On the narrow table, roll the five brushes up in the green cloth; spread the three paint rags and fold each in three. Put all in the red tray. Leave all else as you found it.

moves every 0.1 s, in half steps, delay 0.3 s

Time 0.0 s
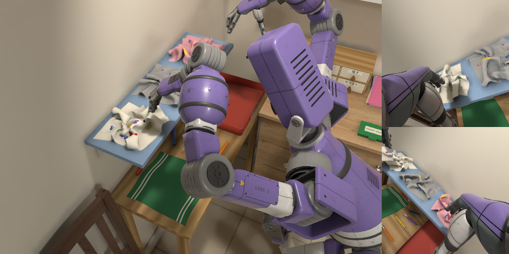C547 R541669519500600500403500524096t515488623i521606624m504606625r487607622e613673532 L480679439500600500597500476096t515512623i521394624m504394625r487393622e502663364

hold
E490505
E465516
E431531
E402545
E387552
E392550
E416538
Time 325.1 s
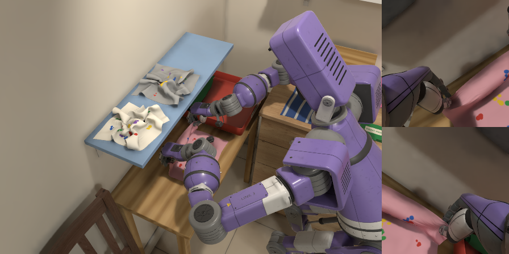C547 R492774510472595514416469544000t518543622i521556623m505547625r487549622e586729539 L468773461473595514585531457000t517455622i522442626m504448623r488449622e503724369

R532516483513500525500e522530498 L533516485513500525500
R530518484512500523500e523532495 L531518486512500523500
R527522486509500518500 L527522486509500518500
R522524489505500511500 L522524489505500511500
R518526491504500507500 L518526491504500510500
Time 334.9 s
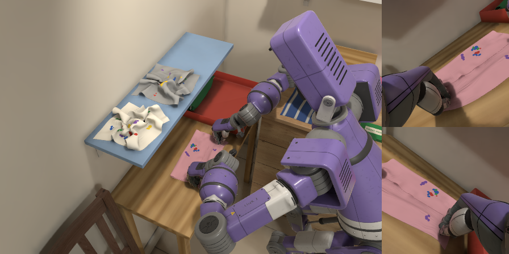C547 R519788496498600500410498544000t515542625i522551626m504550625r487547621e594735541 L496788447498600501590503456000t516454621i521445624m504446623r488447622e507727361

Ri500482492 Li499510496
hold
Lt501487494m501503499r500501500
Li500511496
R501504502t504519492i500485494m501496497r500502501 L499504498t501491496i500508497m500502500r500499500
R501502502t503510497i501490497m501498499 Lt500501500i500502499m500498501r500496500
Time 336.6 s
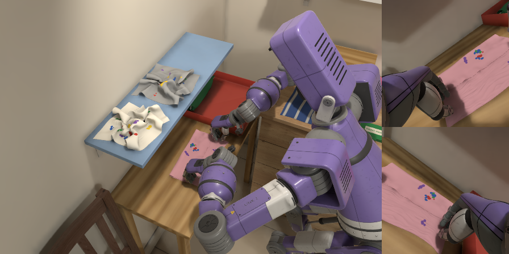C547 R518784497498600501411498545006t515536624i521557626m504557625r487557622e593733541 L495784447498600501590502456020t515471625i521437625m504436625r488436622e506725362

R443496530t500499500i500501500m500501500r500501500 L440496532t500501500m500499500r500499500
R444496527t500494500i500506500m500506500r501506500 L443496530499502498500t500502500i500498500m500498500r500498500
R448498527 L448496527
R461502521 L462502518
R475508513500500500500r500501500 L475510513e494496518
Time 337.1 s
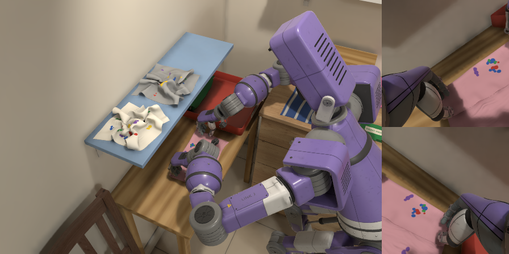C547 R503782505500600500411500545019t515530624i521564626m504564625r487565622e586730539 L479783456500600501589501455025t515473625i521433625m504433625r488433622e503724369

R488508507 L487510506e498500508
Le499500503
R500502500 L500500500
hold
L500502500
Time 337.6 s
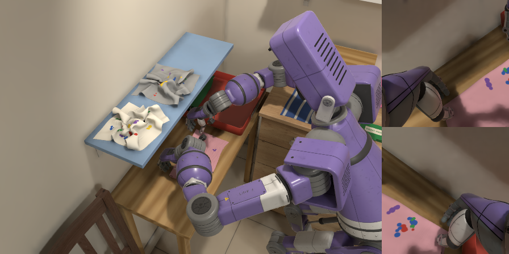C547 R493783510500600499411501545028t515526624i521568626m504568625r488569622e581730536 L470784461500600500589500454028t514475625i521432625m504432625r487431622e501724374

R500506500 L502506499500498500500
R499512498500498500500 L503512498500496500500
R499516498500496500500 L503516498500496500500
R499516498500496500500 L502516499500496500500
R500512500500496500500 L502514499
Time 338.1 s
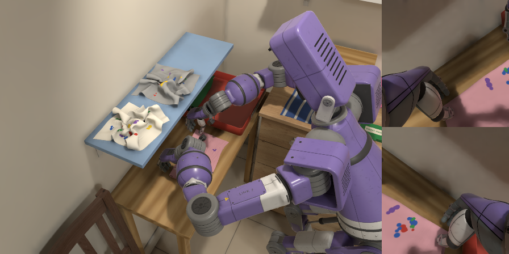C547 R493784510500600500411500545028t515526624i521568626m504568625r488569622e582730536 L470784461500600500589500455028t514475625i521432625m504432625r487431622e501724375

R500510500 L502510499
R500508500 L500506500
R500506500t500502500i500498500m500498500r500498500 L500506500t501498500i500502500m500502500r500502500
R502504499t501504499i500496499r500493500 L502506499t501495499r500506500
Rt501501500i500498500r500499500 L503506498t501498500i500501500r500501500
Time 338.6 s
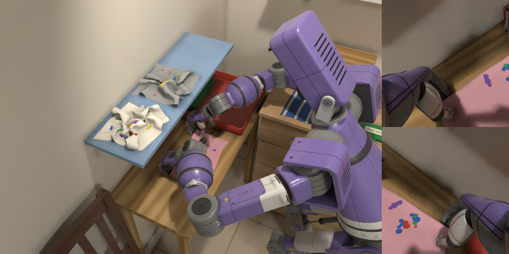C547 R493787509500600500410500543028t515526624i521568626m504568625r488569622e582732536 L471788460500600500590500457028t514475625i521432625m504432625r487431622e501726375

R502504499t501501500i500499500r500496500 L503506498t501497500i500501500r500504500
R503502498t501509498i500495499m500497499r500496500 L503506498t501490498i499506499m500503499r500504500
R503502498t502517495i499490497m500495498 L503506498t502482494i499510497m500506498
R503502498t502521493i499488496m500494498r500497500 L503506498t503478492i499512496m500507497r500503500
R504502500m500495498r500498500 L503502498r500502500
